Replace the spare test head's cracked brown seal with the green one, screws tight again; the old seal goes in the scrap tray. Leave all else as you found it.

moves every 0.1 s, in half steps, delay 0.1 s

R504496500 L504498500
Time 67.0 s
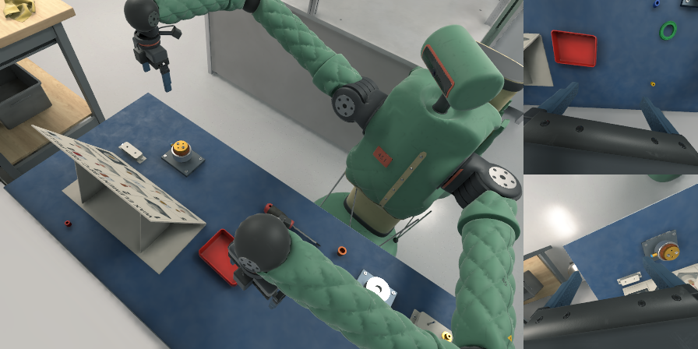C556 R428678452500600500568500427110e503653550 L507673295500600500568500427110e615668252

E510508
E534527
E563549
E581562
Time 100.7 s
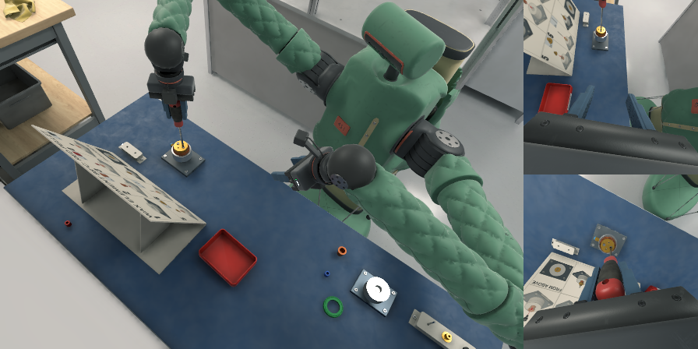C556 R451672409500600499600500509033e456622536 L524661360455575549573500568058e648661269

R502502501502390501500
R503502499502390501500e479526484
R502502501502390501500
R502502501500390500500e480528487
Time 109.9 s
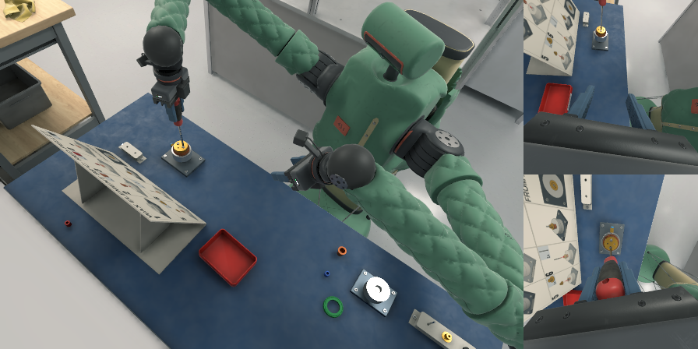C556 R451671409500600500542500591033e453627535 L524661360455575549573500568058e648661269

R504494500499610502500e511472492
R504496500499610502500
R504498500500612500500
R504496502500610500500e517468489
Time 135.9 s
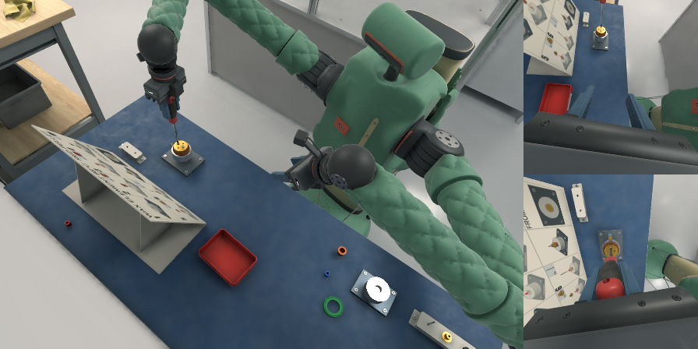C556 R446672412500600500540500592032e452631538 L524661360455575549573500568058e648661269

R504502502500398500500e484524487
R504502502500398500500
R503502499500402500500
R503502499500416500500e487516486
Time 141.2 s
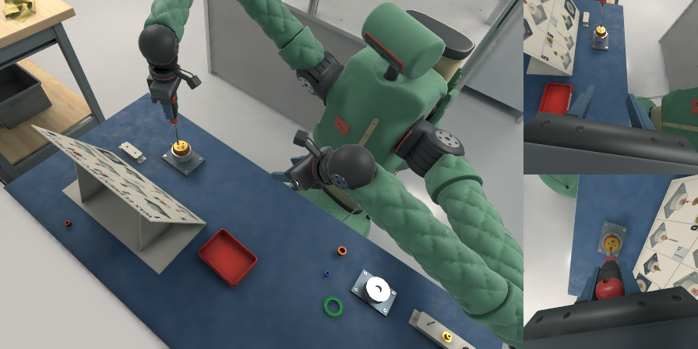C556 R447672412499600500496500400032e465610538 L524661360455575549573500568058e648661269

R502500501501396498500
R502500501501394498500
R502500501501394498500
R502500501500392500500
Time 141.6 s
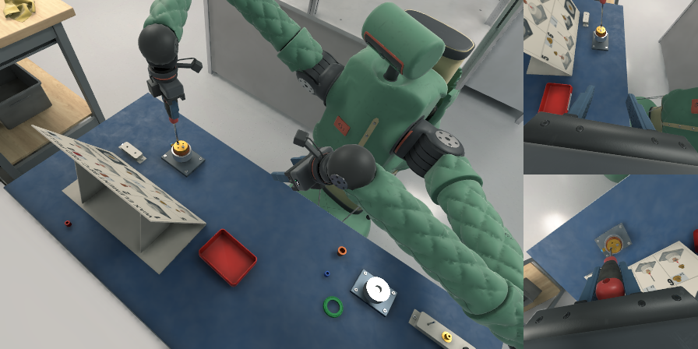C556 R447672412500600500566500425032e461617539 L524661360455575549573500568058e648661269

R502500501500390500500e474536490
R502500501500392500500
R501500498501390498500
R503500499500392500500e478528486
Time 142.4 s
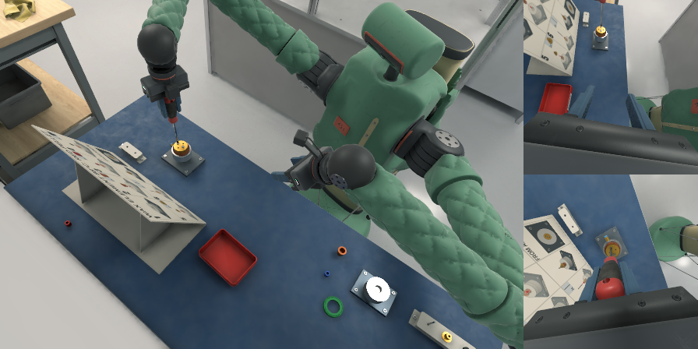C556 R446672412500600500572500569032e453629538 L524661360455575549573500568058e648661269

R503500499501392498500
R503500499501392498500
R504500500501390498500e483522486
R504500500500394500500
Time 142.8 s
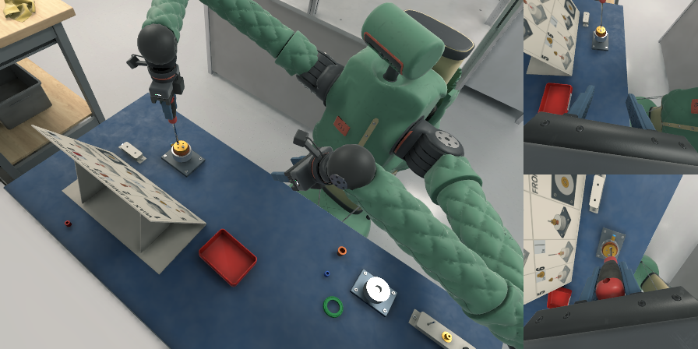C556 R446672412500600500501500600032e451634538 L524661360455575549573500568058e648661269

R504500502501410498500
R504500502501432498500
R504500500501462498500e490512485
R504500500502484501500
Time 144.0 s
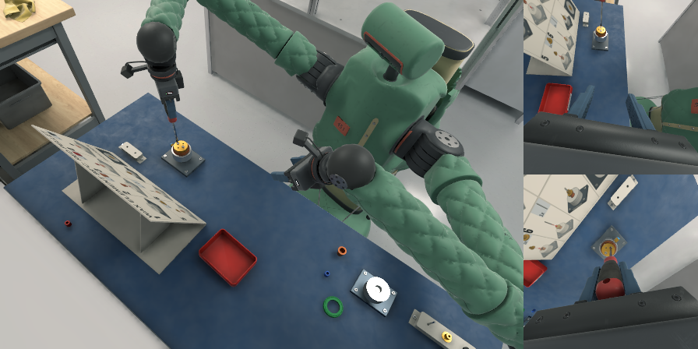C556 R446671412500600500472500596032e450635537 L524661360455575549573500568058e648661269

R502498501500610500500e507480492
R502496501500608500500
R504496502500608500500e508478490
R504494500500610500500
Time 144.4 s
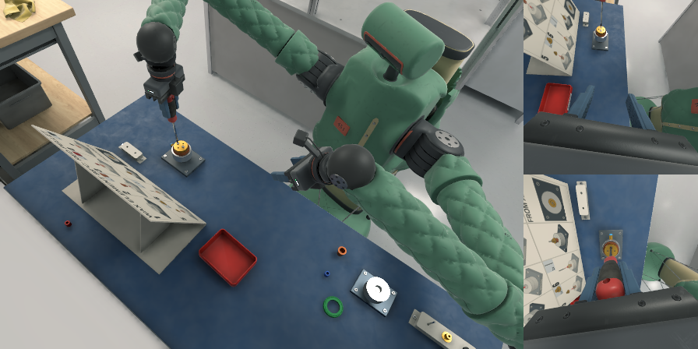C556 R446671412500600500550500586032e452631538 L524661360455575549573500568058e648661269

R504496500500610500500e509474489
R504494500500610500500
R504496502500608500500e511474488
R502496501500610500500
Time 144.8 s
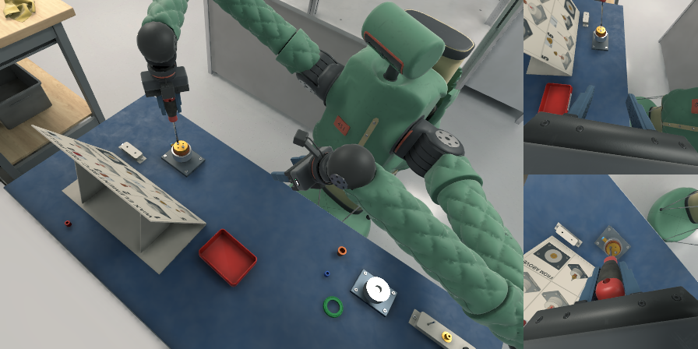C556 R446671413500600500597500523032e455626539 L524661360455575549573500568058e648661269

R503496499500612500500
R504496500500610500500e514466487
R504496500500612500500
R504496500500610500500e517466486
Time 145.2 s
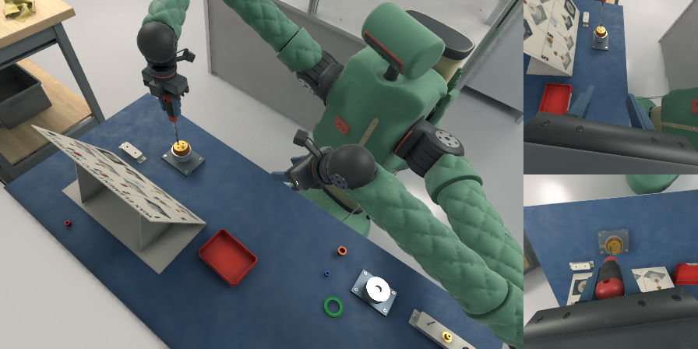C556 R446671412500600500583500444032e459619539 L524661360455575549573500568058e648661269

R504496500500610500500
R503496499500612500500
R503494499500608500500e524458481
R503496499500608500500
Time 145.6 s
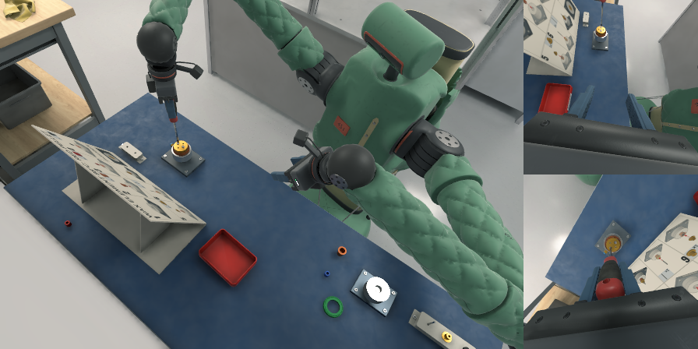C556 R446671412500600500515500401032e465611538 L524661360455575549573500568058e648661269

R503498499500610500500
R502496501501608503500e531450473
R504494500502608501500
R503496499500604500500
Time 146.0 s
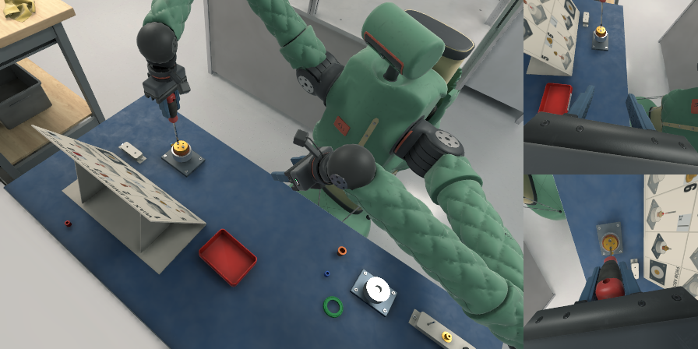C556 R446671412500600500439500421032e472601536 L524661360455575549573500568058e648661269

R503496499499566502500
R504496502499524502500
hold
R501496503
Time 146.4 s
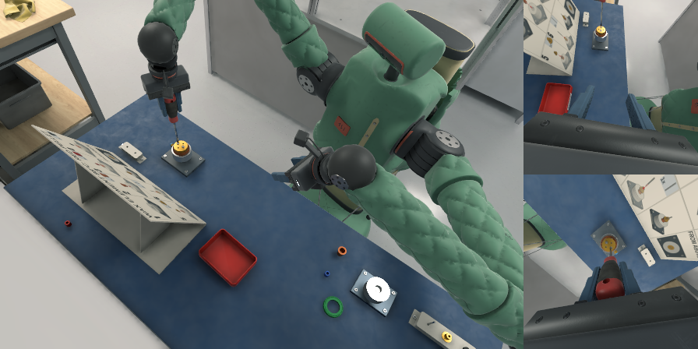C556 R447671412500600500413500451032e478593533 L524661360455575549573500568058e648661269

hold
hold
R503500499e482512488
R503504499e473522492
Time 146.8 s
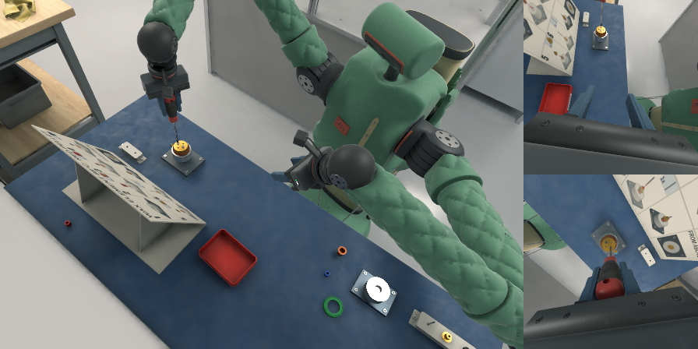C556 R446671412500600500413500451032e478594534 L524661360455575549573500568058e648661269

R502506501e472526493
R501504503500494500500e473524494
R502502501500468500500e468532496
R504500502500436500500
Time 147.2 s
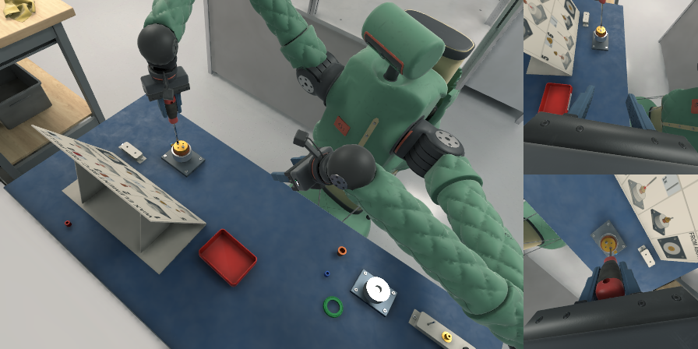C556 R446672412500600500415500447032e474598535 L524661360455575549573500568058e648661269

R504500502500410500500
R502500501499398497500
R502500501501392498500
R502500501500392500500e462548495
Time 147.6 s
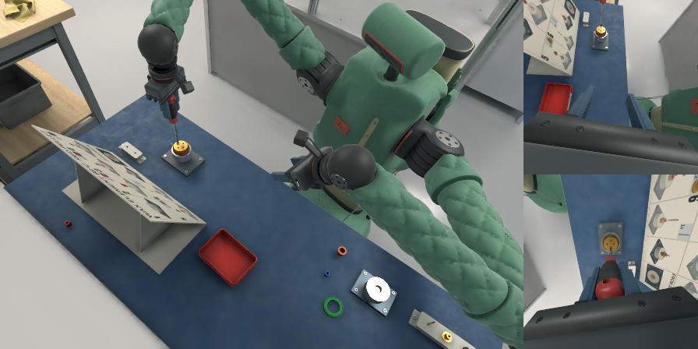C556 R446672412500600500466500406032e468607537 L524661360455575549573500568058e648661269

R504500502500396500500e472534493
R502500501499400497500
R504500500500396500500
R504500500500392500500
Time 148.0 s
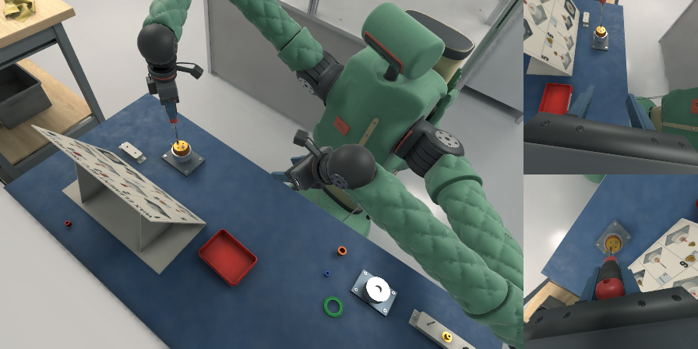C556 R446672412500600500541500409032e462614538 L524661360455575549573500568058e648661269

R503500499500390500500
R502500501501390498500e472536489
R502500501501394498500
R502500501500390500500
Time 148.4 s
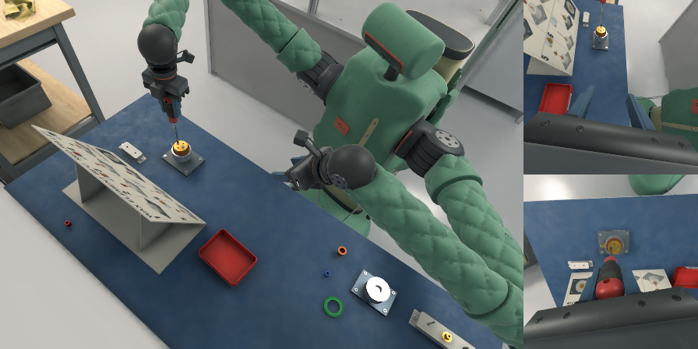C556 R446672412500600500594500465032e458621538 L524661360455575549573500568058e648661269

R504500500500390500500e477530487
R504500500500394500500
R503500499500392500500
R503500499500392500500e480528487
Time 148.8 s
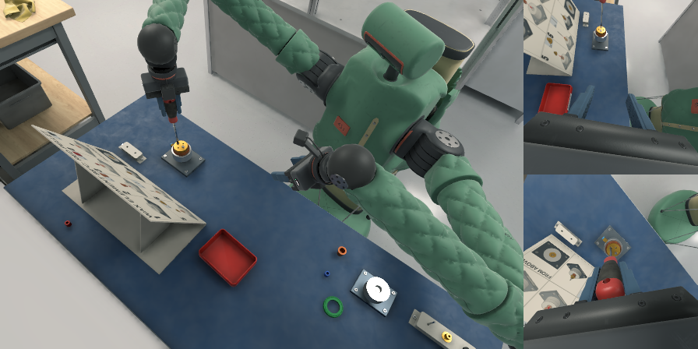C556 R446672412500600500590500544032e454627538 L524661360455575549573500568058e648661269

R504500500500392500500
R504500500500392500500
R504500500500392500500e484522487
R503500499500392500500
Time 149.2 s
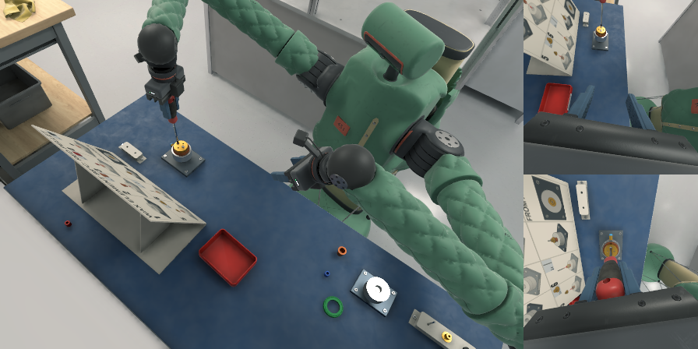C556 R446672412499600500531500595032e452632538 L524661360455575549573500568058e648661269

R503500499501392498500
R504500500500392500500e484522487
R504500500500408500500
R504500502500432500500
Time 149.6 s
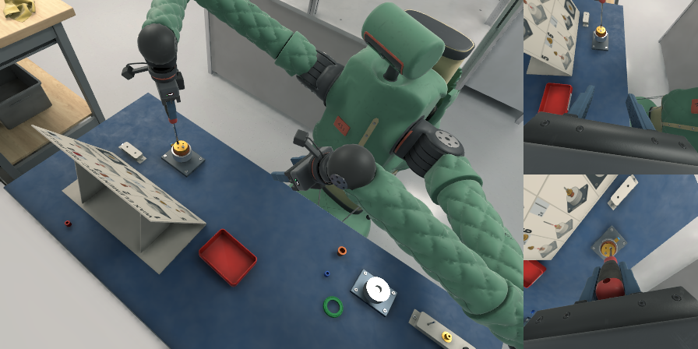C556 R446672412499600500454500589032e449636537 L524661360455575549573500568058e648661269

R502500501501462498500e499496490
R503500499501484498500
hold
R504500500
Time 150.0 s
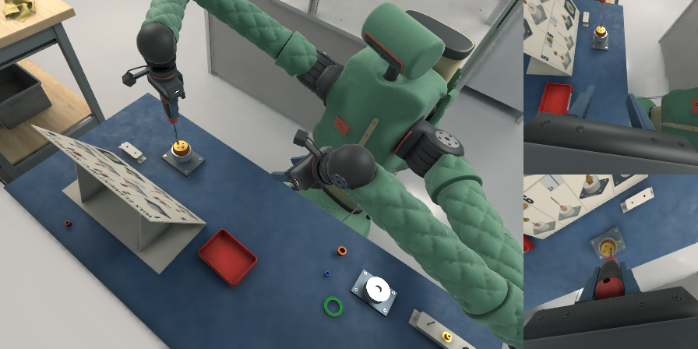C556 R446672412500600500434500576032e449637537 L524661360455575549573500568058e648661269

hold
R504496500
R503490499500504500500
R503488499500538500500
R503490499500580500500
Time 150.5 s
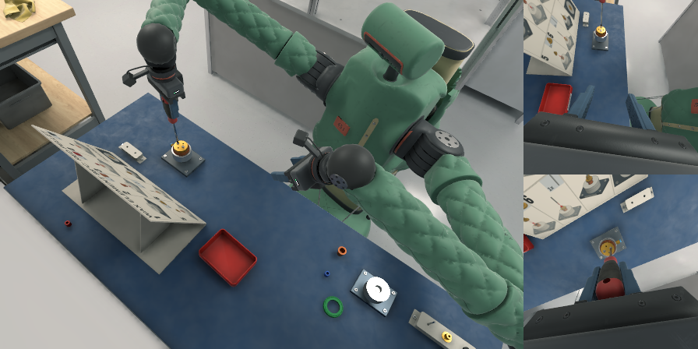C556 R446671412500600500435500576032e449637537 L523661360455575549573500568058e648661269

R504494500502602501500e505478491
R504496502502608501500
R502496501500608500500e507480492
R502496501500610500500
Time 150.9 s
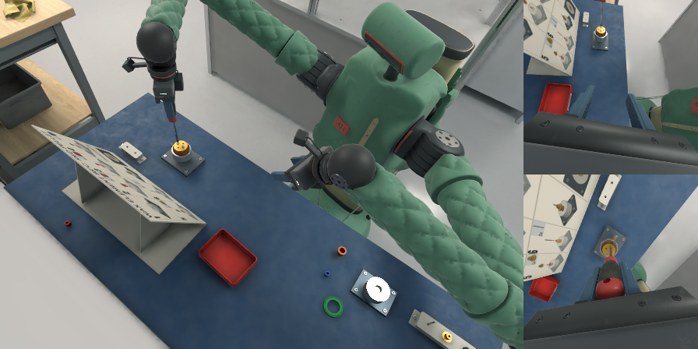C556 R446671412500600500498500600032e451632538 L524661360455575549573500568058e648661269

R504496502500610500500e509476491
R504494502500610500500
R504496500500608500500e510474490
R504496500502610501500
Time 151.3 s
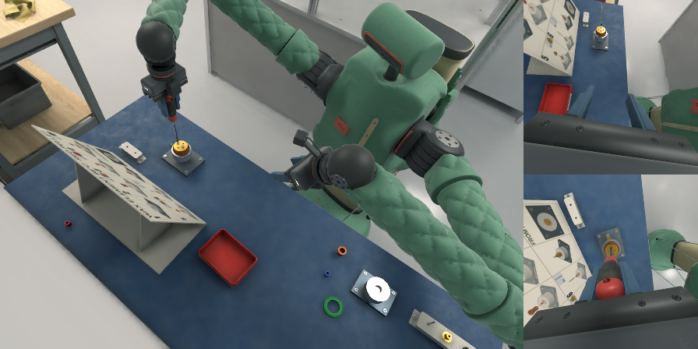C556 R446671413500600500572500570032e454627539 L524661360455575549573500568058e648661269

R504496500502610501500e511470488
R504494500500608500500
R504496500500610500500
R504496500499610502500e517466486
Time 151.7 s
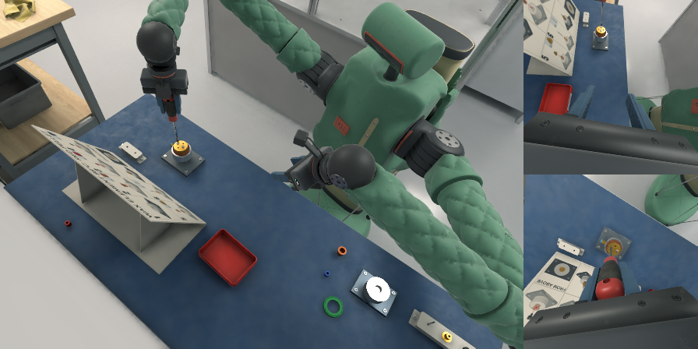C556 R446671413500600500600500495032e458621539 L524661360455575549573500568058e648661269

R504496500499610502500
R504496500500608500500
R503496499500612500500e522458480
R503496499500610500500
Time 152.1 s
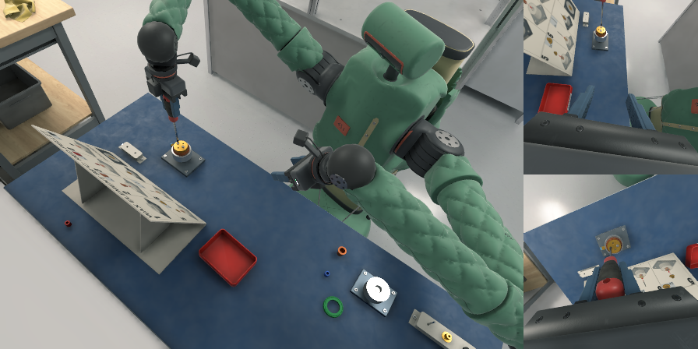C556 R446671413500600500565500424032e463613538 L524661360455575549573500568058e648661269

R503496499500612500500
R503496499500610500500e529452477
R503496499500610500500
R503496499500610500500
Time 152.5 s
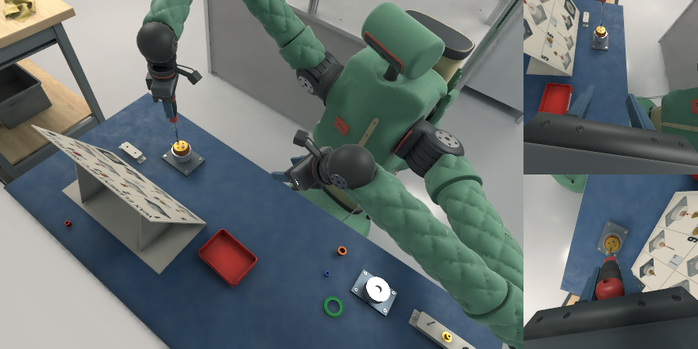C556 R446671412500600500489500401032e470604536 L524661360455575549573500568058e648661269

R503494499499610502500e539446467
R503494499501606503500
R502496501500572500500
R502496501500530500500
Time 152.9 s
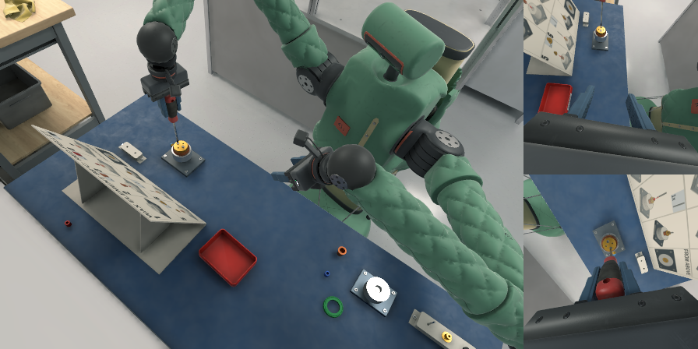C556 R446671412500600500420500440032e480592533 L524661360455575549573500568058e648661269

hold
hold
R502502501e482512490
R504504502e473520494
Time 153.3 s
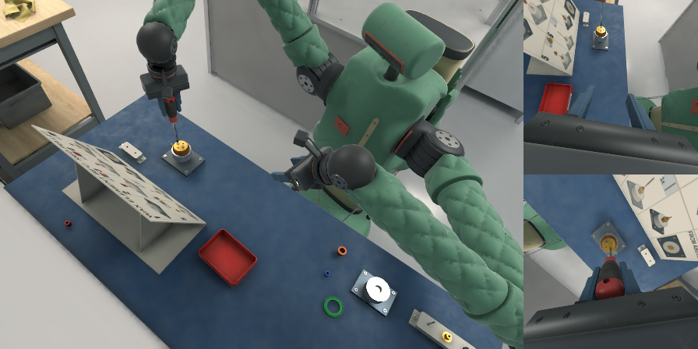C556 R446671412500600500413500451032e481590532 L524661360455575549573500568058e648661269

R504506502e471524495
R502504501500496500500e471524495
R502502501500468500500e467532498
R504502502500434500500
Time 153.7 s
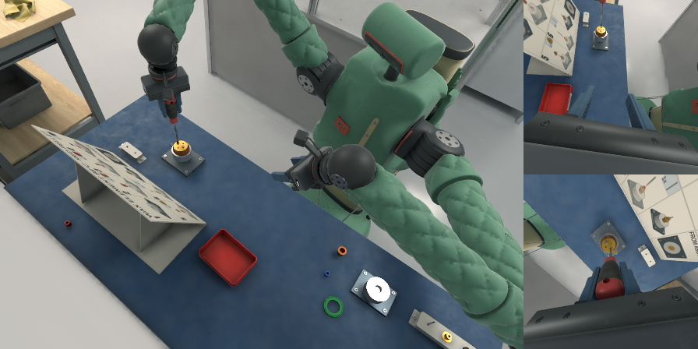C556 R446672412500600500414500450032e477594533 L524661360455575549573500568058e648661269

R504502502498410499500
R502502501499398497500
R501502503501392498500
R502502501500392500500e457552499
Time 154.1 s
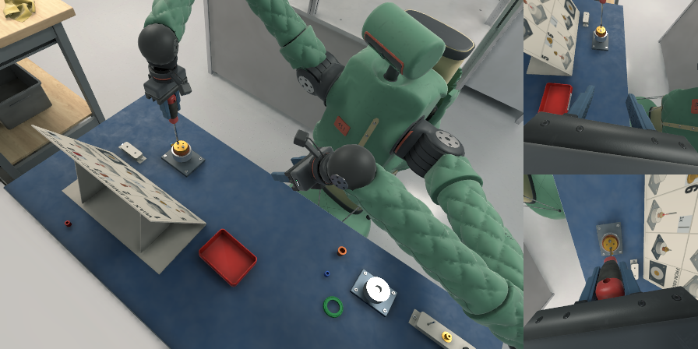C556 R447672412500600500448500414032e470603536 L524661360455575549573500568058e648661269

R504502502500396500500
R504502502498396499500
R502502501498396499500e476526494
R502502501500394500500
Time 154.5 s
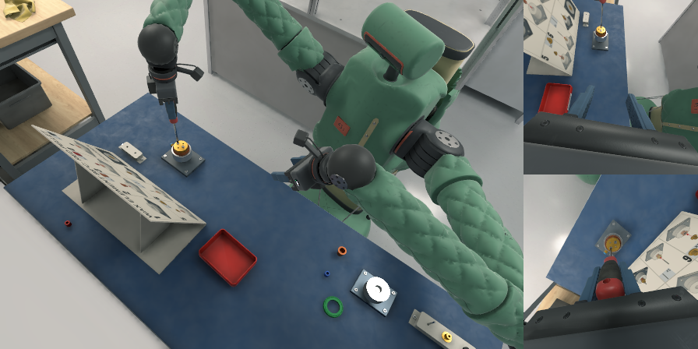C556 R446672412500600500533500406032e463613538 L524661360455575549573500568058e648661269

R503502499500390500500
R502502501500390500500e471540491
R502502501500392500500
R502502501500390500500
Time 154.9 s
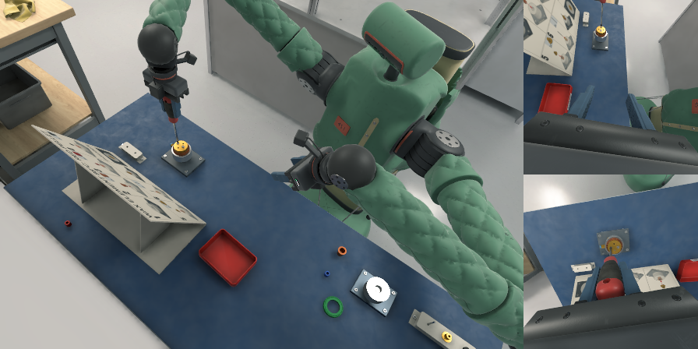C556 R446672412499600500590501456032e460618538 L524661360455575549573500568058e648661269

R502502501500390500500e475534488
R503502499500390500500
R503502499500392500500
R503502499500390500500e479530488
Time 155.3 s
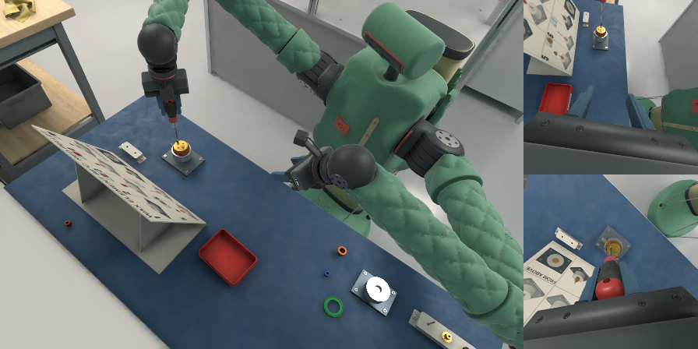C556 R446672412500600500594500534032e455625538 L524661360455575549573500568058e648661269

R504502502500390500500
R504502502500390500500
R504502502500388500500e482526488
R503502499501390498500
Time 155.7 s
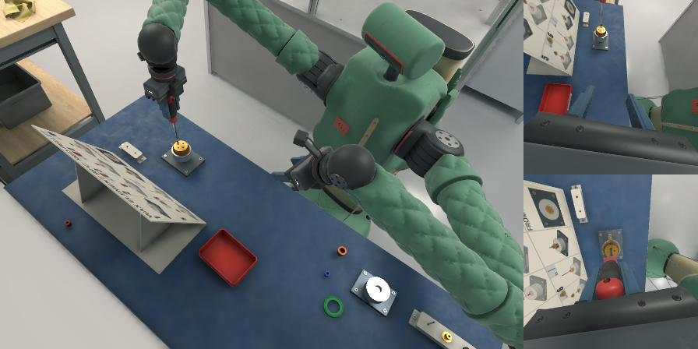C556 R446672412499600500541500591032e453630538 L524661360455575549573500568058e648661269

R502502501501390498500
R504502500500394500500e484524487
R504502502500408500500
R502502501501428498500
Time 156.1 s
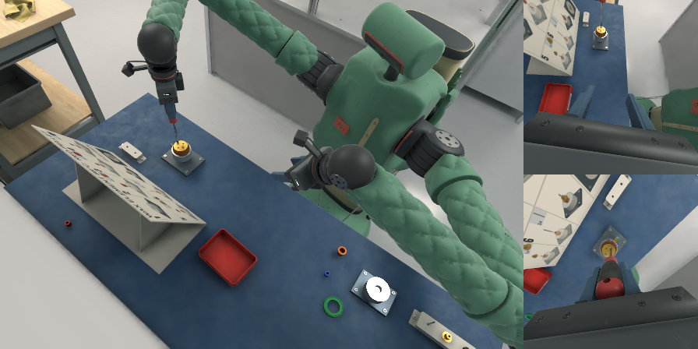C556 R446672412500600500464500593032e450635538 L524661360455575549573500568058e648661269

R502502501501460498500
hold
hold
R503494499
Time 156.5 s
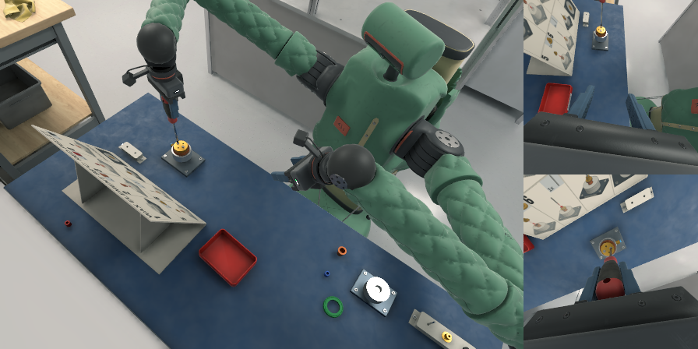C556 R446672412500600499435500576032e449637537 L524661360455575549573500568058e648661269

R501490498502506501500
R501490498500544500500e498492487
R503492499500586500500e502486492
R504494502500608500500e507480492
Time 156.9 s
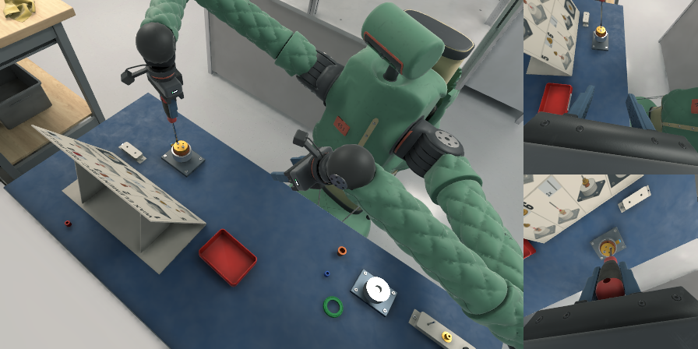C556 R446671412500600500445500584032e449636537 L523661360455575549573500568058e648661269

R504494502502610501500
R504496502502610501500e508478493
R504496502499612502500
R504498502499612502500
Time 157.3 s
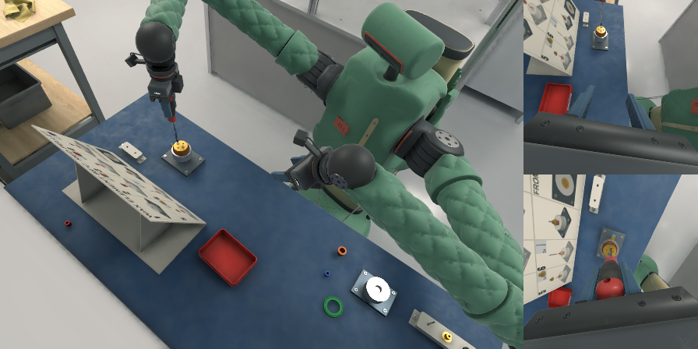C556 R446671412500600500521500598032e452631538 L524661360455575549573500568058e648661269

R504494502500608500500e508476493
R505494503500610500500
R504496500500612500500
R504496500500608500500e510472490
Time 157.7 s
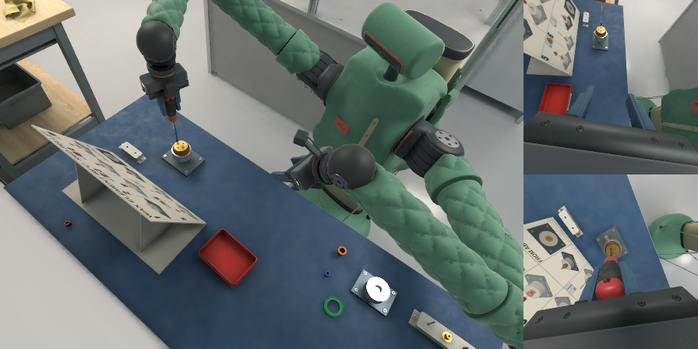C556 R446671413500600500587500550032e455626539 L524661360455575549573500568058e648661269

R504496500500610500500
R506498501500610500500
R504496500500610500500e517468486
R505494498500610500500
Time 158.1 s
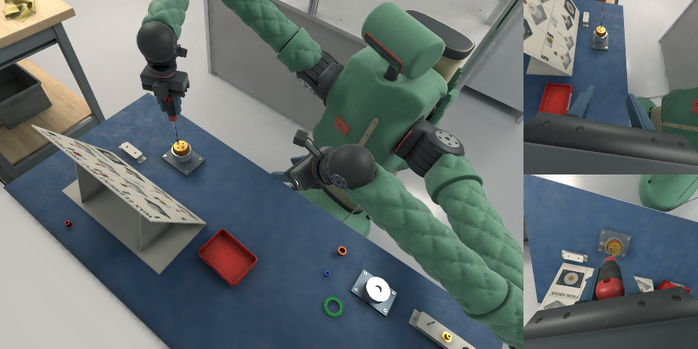C556 R446671413500600500596500472032e459619539 L524661360455575549573500568058e648661269

R505496498500610500500
R504494497499610502500e520458484
R504496500500610500500
R503496499500610500500
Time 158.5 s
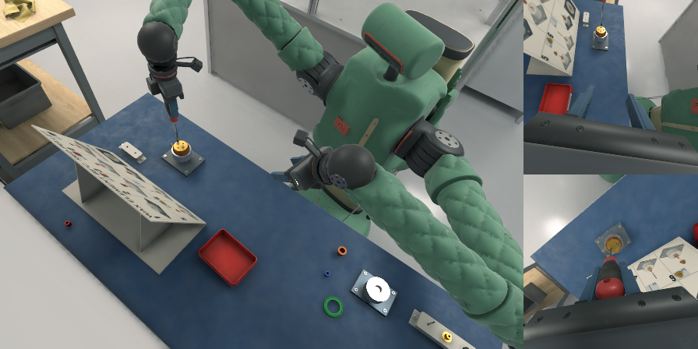C556 R447671412500600500544500410032e464611538 L524661360455575549573500568058e648661269

R503496499500610500500e529454477
R503496499500610500500
R503496499500608500500
R501496498501610503500
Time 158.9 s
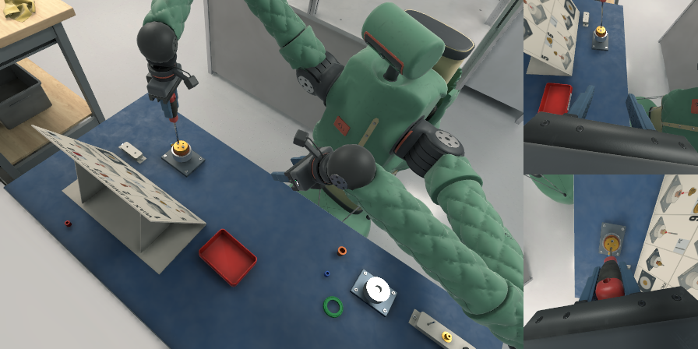C556 R447671412501600500465500406032e471602536 L524661360455575549573500568058e648661269

R503496499501602503500e537448466
R503494499500566500500
R502496501
R501498503500504500500
